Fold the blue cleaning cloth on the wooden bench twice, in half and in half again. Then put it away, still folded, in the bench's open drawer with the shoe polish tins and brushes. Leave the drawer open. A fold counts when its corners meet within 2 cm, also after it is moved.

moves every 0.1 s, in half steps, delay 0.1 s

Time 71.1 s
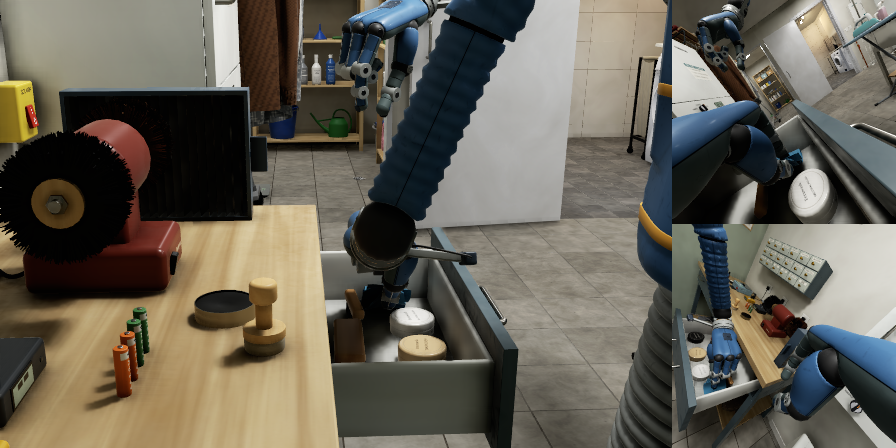C517 R522545605481597482429474434018t526544698i528606700m511570619r481565606e625420688 L527619551500590544500544410000t526440699i530413701m511428601r481431590e570480485

hold
hold
L500498493490500499500e501496502
L500500488483500499500e502484499
Re484498486 L498496494484500501500t501489497i502511497m500501504r500502504e501484502
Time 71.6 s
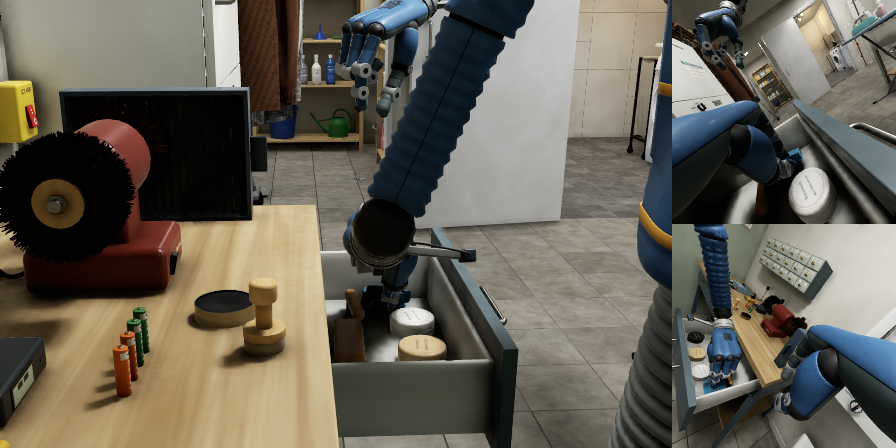C517 R521545606482597482429474434018t526544698i528606700m511570619r481565606e625421689 L526619550500591541500541409000t526440699i530413701m511428601r481431590e570479485

L502496499t501495498i501504498m500503512r500504510
L502494506t500504499i499493499m500501511r500502510
L502494503500500500500t500497499i499492501m500501512r500501509
L502494503t500505499i498486498m500500508r500501508
L501494502t500501500i500496499
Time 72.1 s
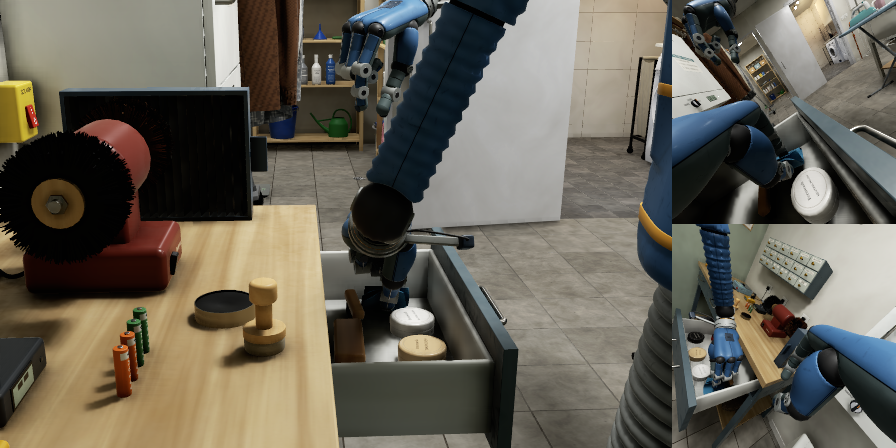C517 R522545606481597482429474434018t526544698i528606700m511570619r481565606e625421689 L526619550500593536500536407000t526441698i529408701m511430616r481435603e570475485

L501494502t500507500i499495499
L500492500t500505500
L500486496496500500500t500505500i499496500e500498504
Re484498489 L500480488491500501500t500504500e502484499
Re483498487 L498472482490500499500t500503500i499497500
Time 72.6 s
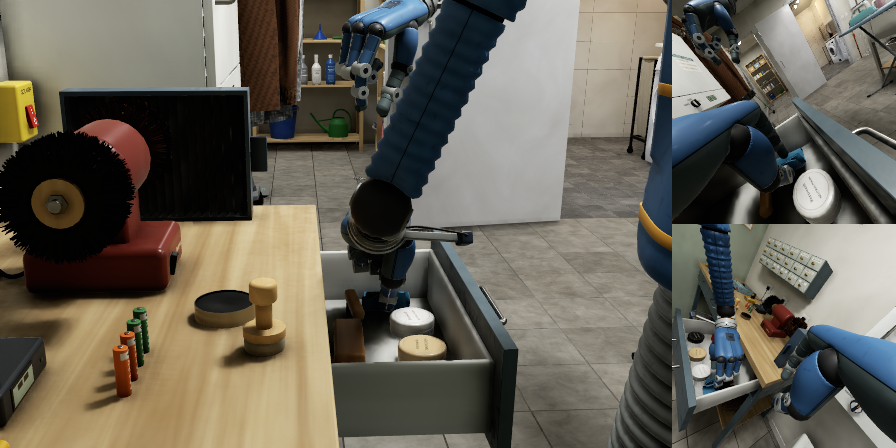C517 R522545606482597482429474434018t526544698i528606700m511570619r481565606e625421689 L526618550500594534500534406008t526449698i529401700m511430619r482436607e571474486

L499466477490500499500t500504500i499496500
L501456476493500500500t500507500i499492500
L503444475494500502500
L504428476
L504414476i500499500
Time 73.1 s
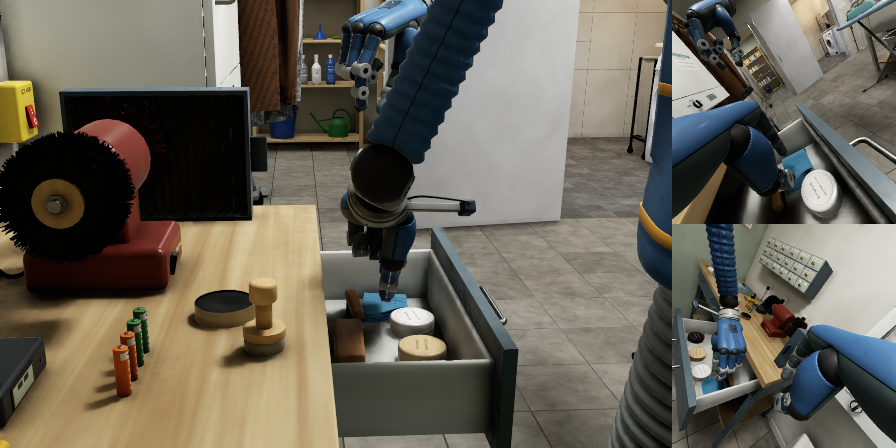C517 R522545606482597482429474434018t526544698i528606700m511570619r481565606e625421689 L525609545499596528500528404020t526457698i528393700m511430619r482436607e573463486

L504404476499498498500
L507402470501496497500t500504500i499497500
L510404456501490497500t501512500i499488500
L512406440503482498500t501520500i499480500e527424457
L513408428504476500500
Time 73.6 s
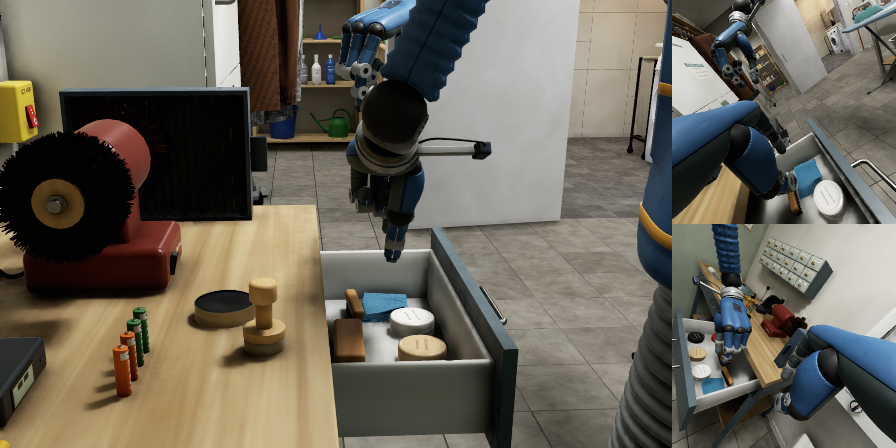C517 R522545606482597482429474434018t526544698i528606700m511570619r481565606e625420688 L526588538497596527505527404033t526466698i527384700m511430619r482436607e579444485

L514408422506472498500
R503496498501500502500 L516408421506472498500
L516410421506472498500
L516410421504472500500
L516410421503472498500
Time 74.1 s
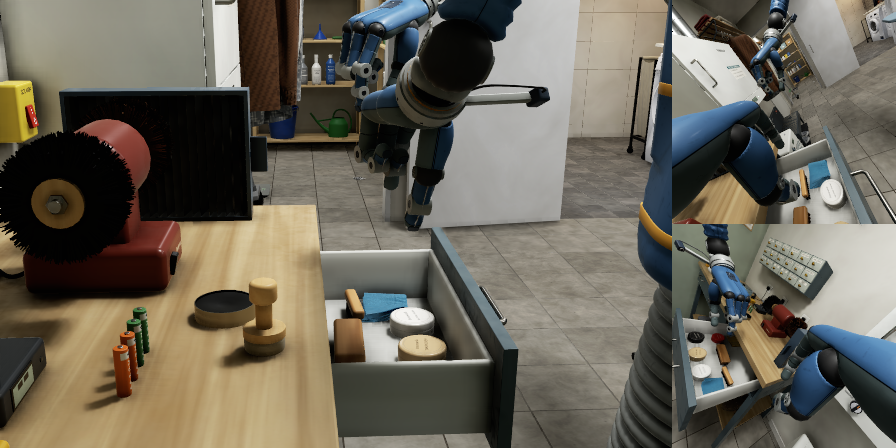C517 R522545605481597482429474434018t526544698i528606700m511570619r481565606e626421689 L529567521490595530526532409051t527478698i527372700m511430619r482436607e589422470

L516410421503472498500
L515416427503474498500
L510442449502482499500
L506472475
hold
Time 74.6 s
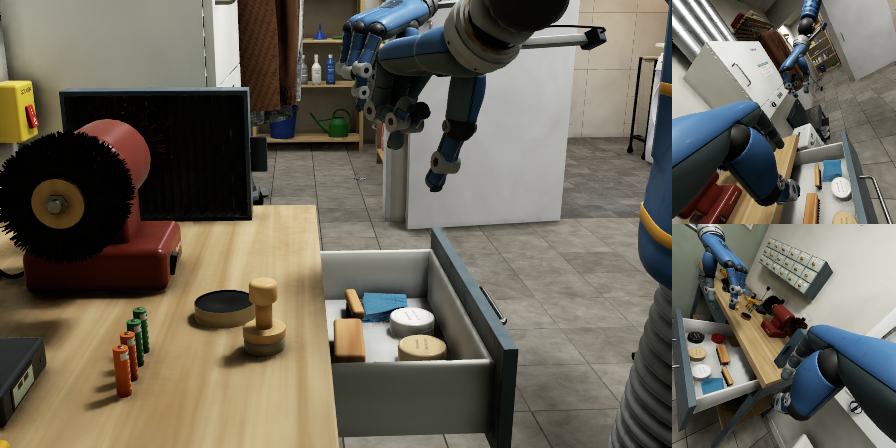C517 R522545605481597482429474434018t526544698i528606700m511570619r481565606e625421689 L532549505483594530544535417052t527478698i527372700m511430619r482436607e604406461

hold
hold
hold
hold
L502496496
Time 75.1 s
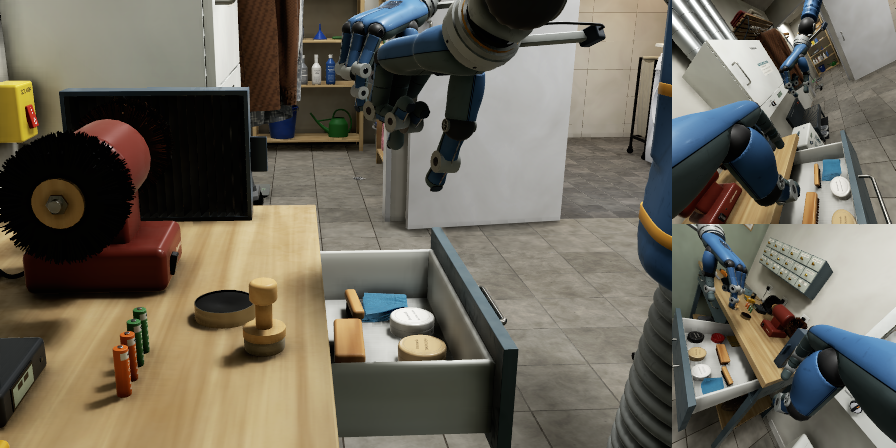C517 R521545606481597482429474434018t526544698i528606700m511570619r481565606e625421689 L532550505484594530544534417052t527478698i527372700m511430619r482436607e605405462

hold
hold
hold
hold
hold
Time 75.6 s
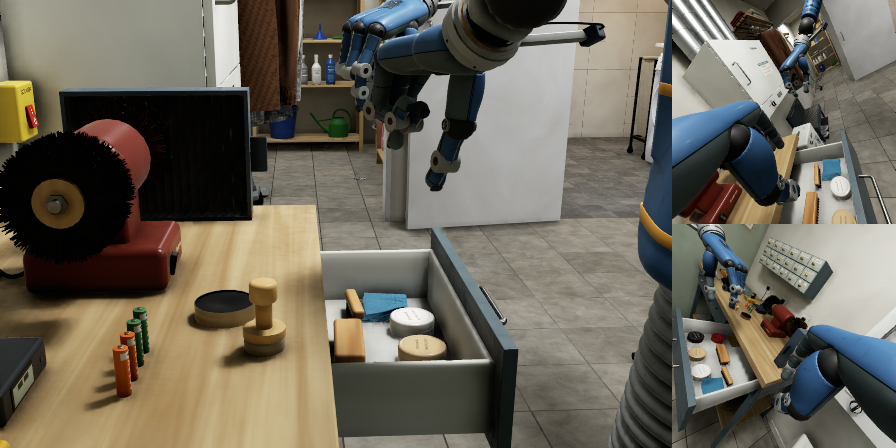C517 R522545606481597482429474434018t526544698i528606700m511570619r481565606e625421689 L531550505484594530544534417052t527478698i527372700m511430619r482436607e605405461

hold
hold
hold
hold
hold
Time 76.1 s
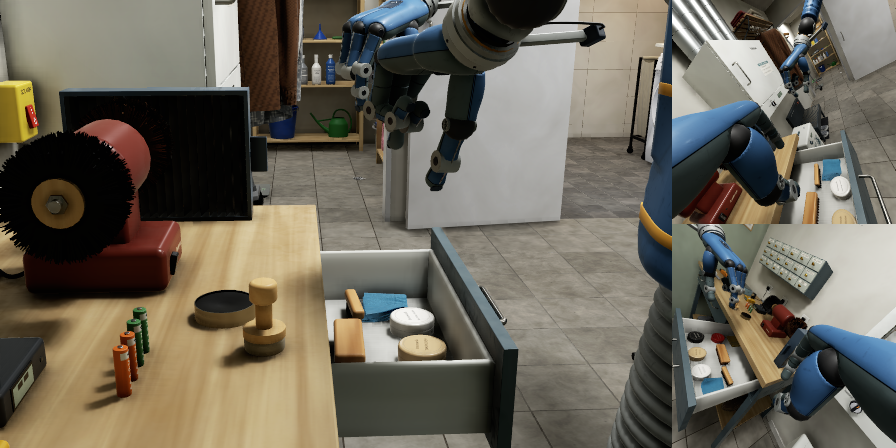C517 R522545606481597482429474434018t526544698i528606700m511570619r481565606e626421689 L532550505484594530544534417052t527478698i527372700m511430619r482436607e605405462

done
